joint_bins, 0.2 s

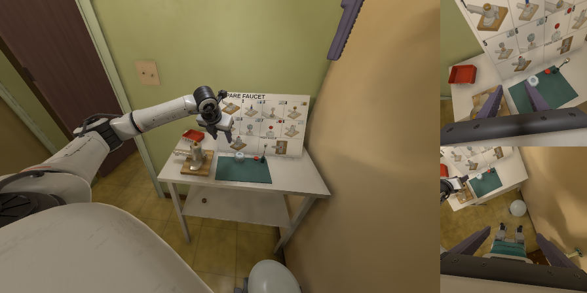R joints 151 -3 -111 48 151 -115 54, 372 3 506, 0 0 -100, 0 -100 0, 128. L joints 66 62 -57 102 -123 82 49, 582 389 145, 51 13 -85, 25 -97 0, 60. Torso joints 394. Base. Head 38 37. Camera 138 54 515, 63 49 -60, 62 -79 0

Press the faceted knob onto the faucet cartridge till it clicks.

128 128 128 128 128 128 128 255 132 105 120 109 122 121 116 120 128 128 128 128 128 128
